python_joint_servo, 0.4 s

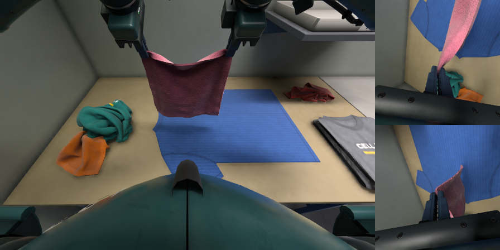R joints 104 33 -73 104 -99 102 -21, 492 -115 1163, 47 0 -88, -88 0 -47, 4. L joints 104 34 -73 105 81 -102 -21, 492 119 1159, 47 0 -88, -88 0 -47, 4. Torso joints 385. Base. Head 0 50. Camera 107 1 1309, 64 0 -77, 0 -100 0
right.servo_j([1.822, 0.576, -1.266, 1.821, -1.731, 1.786, -0.375])
right.gripper.move(0.004)
left.servo_j([1.814, 0.585, -1.268, 1.824, 1.414, -1.778, -0.375])
left.gripper.move(0.004)
torso.move(0.385)
base.move(0.000, 0.000, 0.000)
head.move(-0.001, 0.872)

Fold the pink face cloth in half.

right.servo_j([1.822, 0.578, -1.266, 1.823, -1.732, 1.785, -0.372])
right.gripper.move(0.000)
left.servo_j([1.815, 0.585, -1.268, 1.827, 1.412, -1.778, -0.374])
left.gripper.move(0.000)
base.move(-0.005, -0.017, 0.000)
